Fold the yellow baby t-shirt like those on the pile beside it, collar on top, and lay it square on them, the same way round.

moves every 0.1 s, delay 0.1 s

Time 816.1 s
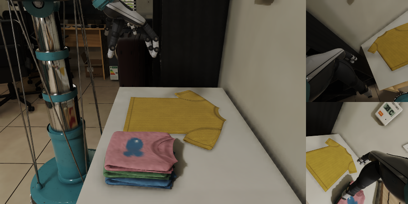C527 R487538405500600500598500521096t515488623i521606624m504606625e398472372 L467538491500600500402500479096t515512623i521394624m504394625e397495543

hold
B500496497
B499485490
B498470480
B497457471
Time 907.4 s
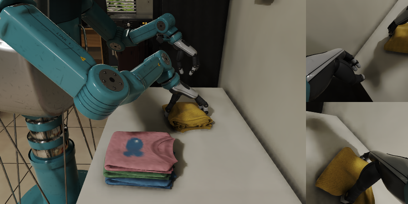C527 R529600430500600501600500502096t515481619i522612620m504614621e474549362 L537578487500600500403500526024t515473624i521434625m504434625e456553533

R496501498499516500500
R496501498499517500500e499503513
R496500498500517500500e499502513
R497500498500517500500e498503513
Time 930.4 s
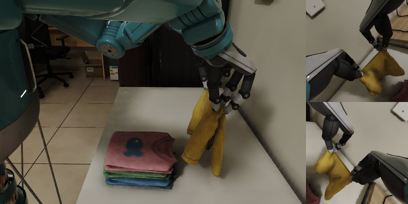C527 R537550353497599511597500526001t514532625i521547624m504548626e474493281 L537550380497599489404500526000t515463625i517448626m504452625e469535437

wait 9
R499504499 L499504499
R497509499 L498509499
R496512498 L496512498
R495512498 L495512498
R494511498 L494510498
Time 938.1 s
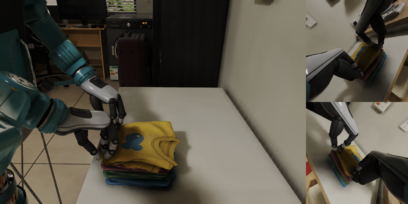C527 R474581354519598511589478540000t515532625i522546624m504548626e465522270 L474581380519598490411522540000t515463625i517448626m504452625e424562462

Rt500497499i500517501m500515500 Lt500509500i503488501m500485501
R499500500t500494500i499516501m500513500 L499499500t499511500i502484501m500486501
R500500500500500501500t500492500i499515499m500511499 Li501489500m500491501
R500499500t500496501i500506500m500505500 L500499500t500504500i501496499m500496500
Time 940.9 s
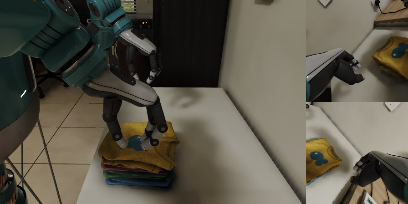C527 R494556329500600500598500517022t515528624i521565625m504565625e457496253 L494556405500600500402500517023t515472624i521435625m504434625e446550463

hold
hold
L501502500499503499500
L501505501498507498500
L501506501497509498500
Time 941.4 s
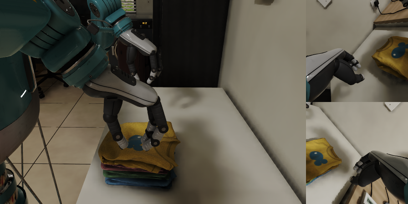C527 R494556329501600500598499517022t515528624i521565625m504565625e457496253 L494557405502600499403502522023t515472624i521435625m504434625e444550465

L502506501497510498500
L503507501497511497500
L502508502496511497500
L502509502495512496500
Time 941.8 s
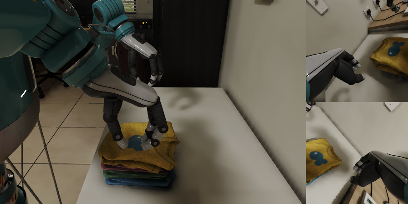C527 R494556329501600500598499517022t515528624i521565625m504565625e457496253 L495559405505600493407507537023t515472624i521435625m504434625e437550471

L503509502495514496500
L503510502496515496500
L503510502496515496500
L503510502495515496500
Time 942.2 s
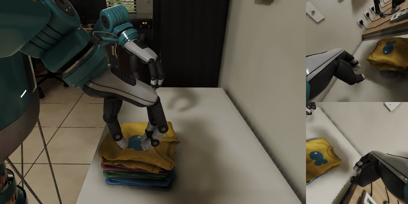C527 R494556330501600500598499517022t515528624i521565625m504565625e457496253 L497564405508599486418515556023t515472624i521435625m504434625e430548477

L503511502494515496500
L504511502494515496500
L504511502495516496500
L504511502495516496500
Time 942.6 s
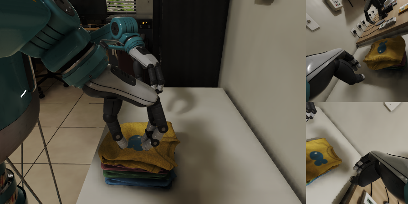C527 R494556330501600500598499517022t515528624i521565625m504565625e457496253 L498568406510596476434525571023t515472624i521435625m504434625e426546481

L504511502495516496500
L504511502495516496500
L504510502495516495500
L503510502495515496500
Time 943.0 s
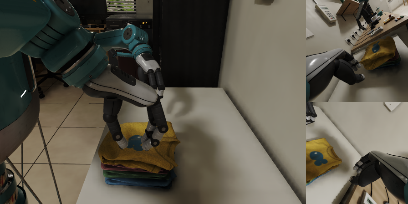C527 R494556330501600500599499517022t515528624i521565625m504565625e457496253 L500573406509594466455534582023t515472624i521435625m504434625e427546481

L503510502495515496500
L504510502496515496500
L504510501496514496500
L503509501496513496500
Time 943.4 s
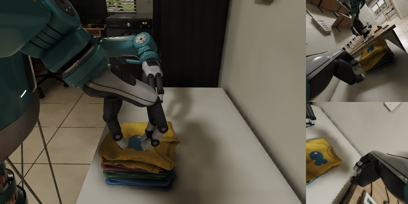C527 R494556330501600500599499517022t515528624i521565625m504565625e457496253 L501577407505590458475542587023t515472624i521435625m504434625e431549476

L503508501496512497500
L503507501497511497500
L503507501497510497500
L503507501498509498500
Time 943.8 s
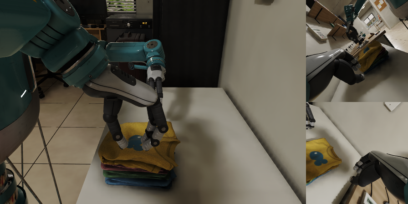C527 R494556330501600500598499517022t515528624i521565625m504565625e457496253 L503580407502588452492548587023t515472624i521435625m504434625e436551471

L502506501498508498500
L501503501499505499500
hold
hold
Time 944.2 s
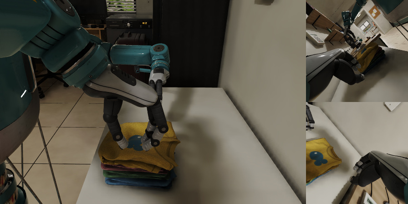C527 R494556330501600500598499517022t515528624i521565625m504565625e457496253 L503582407500587450500550587023t515472624i521435625m504434625e439551469

L500500500i500499500
Lt515495500i501487501m500495502
Lt538477492i502464498m500478505
Lt549458477i504439485m500446499
Lt537444462i504441476m500423479
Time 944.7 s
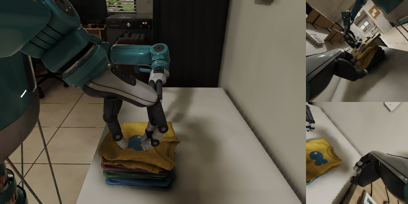C527 R494556330501600500598499517022t515528624i521565625m504565625e457496253 L503582407500587450500550587033t550454619i523401624m504412630e439551469

Lt505442455i503460477m500437473
Lt490459467i502481484
Lt489480484i501491491m500488489
Lt493494496i501495494m500495495
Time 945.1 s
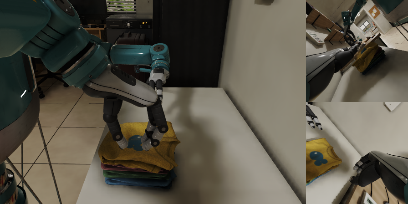C527 R494556330501600500598499517022t515528624i521565625m504565625e457496253 L503582407500587450500550587028t559397574i526360600m504349604e439551469

R500500501
R501500504500496501500 L500501503t497499500
R503500508500492501500 L499503506501499500500i500499500
R505501512500490500500 L499504508
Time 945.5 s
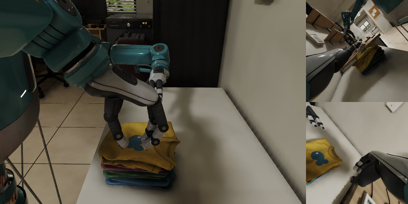C527 R495556331500600500597500523022t515528624i521565625m504565625e457496254 L503582409500587451499549587030t555396574i527357596m504346602e438551469

R505502514500489500500 L499505509501499501500
R505502515500487500500 L499506510501498501500
R506502515500486500500 L499506510502498501500
R506503517501485500500 L499507509502499501500
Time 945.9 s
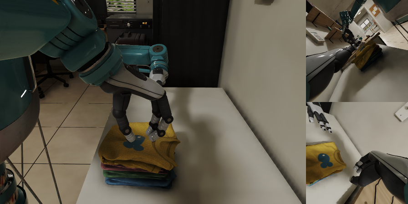C527 R497557337500600499591500541022t515528624i521565625m504565625e460496256 L503584413500588453497547588030t555396574i527356597m504346602e437550471

R507504518501485500500e507498509 L499508509502499501500
R507505519500484500500 L499509509502498501500
R506505520500483500500 L499509508502498501500
R506506520501483500500 L499510506502498501500
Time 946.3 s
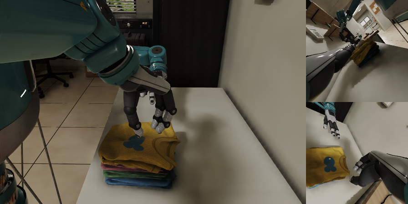C527 R500559346499600500579501561022t515528624i521565625m504565625e463496261 L502588417500589455494545589030t555396574i527356597m504346601e435550472

R506506520501482500500 L499511504503498500500
R506507521500482500500 L499513504503498500500
R505507521500482500500 L499513504503498501500
R505507521500483500500 L500514503503498501500
